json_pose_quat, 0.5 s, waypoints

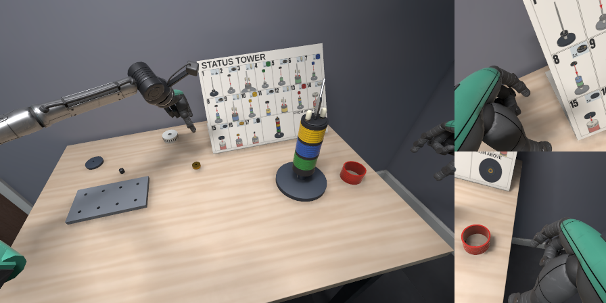R 655 -214 880, -12 29 -95, 94 34 -2, 49, tips 15 3 125, 15 90 126, 6 43 74, -10 40 66, -22 39 59. L 609 394 892, 18 -24 -95, -80 -60 0, 48, tips 15 -3 124, 15 -90 126, 6 -44 74, -10 -40 66, -22 -39 59. Base. Head 25 33. Camera 158 37 1255, 66 35 -67, 41 -91 -7
{"right": {"position": [0.655, -0.214, 0.880], "rotation": [0.137, -0.566, -0.808, -0.086], "gripper": 0.049, "thumb": [0.015, 0.003, 0.125], "index": [0.015, 0.090, 0.126], "middle": [0.006, 0.043, 0.074], "ring": [-0.010, 0.040, 0.066], "little": [-0.022, 0.039, 0.059]}, "left": {"position": [0.609, 0.394, 0.892], "rotation": [0.069, 0.884, -0.442, 0.136], "gripper": 0.048, "thumb": [0.015, -0.003, 0.124], "index": [0.015, -0.090, 0.126], "middle": [0.006, -0.044, 0.074], "ring": [-0.010, -0.040, 0.066], "little": [-0.022, -0.039, 0.059]}, "base": [0.000, 0.000, 0.000], "head": [0.430, 0.572]}

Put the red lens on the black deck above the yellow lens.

{"right": {"position": [0.672, -0.103, 0.821], "rotation": [0.175, -0.522, -0.828, -0.110], "thumb": [0.015, 0.004, 0.125], "index": [0.015, 0.091, 0.126], "middle": [0.006, 0.044, 0.074], "little": [-0.021, 0.039, 0.059]}, "left": {"position": [0.629, 0.544, 0.824], "rotation": [0.061, 0.896, -0.418, 0.141], "middle": [0.006, -0.044, 0.073], "little": [-0.021, -0.039, 0.059]}}
